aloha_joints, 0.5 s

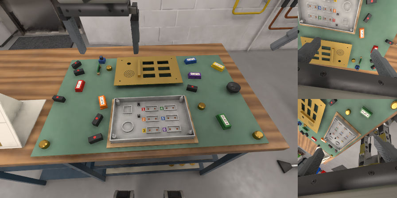R joints 47 94 -27 120 -55 83 -113, 333 -296 265, 14 51 -85, -54 -68 -49, 110. L joints 123 30 -104 104 -61 87 -110, 393 90 270, 0 0 -100, 0 100 0, 110. Torso joints 426. Base. Head 0 53. Camera 114 0 451, 60 0 -80, 0 -100 0
[2.153, 0.523, -1.813, 1.811, -1.071, 1.521, -1.927, 1.00, 0.820, 1.637, -0.475, 2.092, -0.966, 1.447, -1.979, 1.00, 0.426, 0.000, 0.000, 0.000, 0.001, 0.930]

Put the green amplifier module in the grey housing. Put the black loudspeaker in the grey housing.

[2.151, 0.523, -1.815, 1.814, -1.074, 1.518, -1.926, 1.00, 1.202, 1.328, -0.969, 2.083, -1.121, 1.432, -1.864, 1.00, 0.428, 0.000, 0.000, 0.000, 0.002, 0.930]
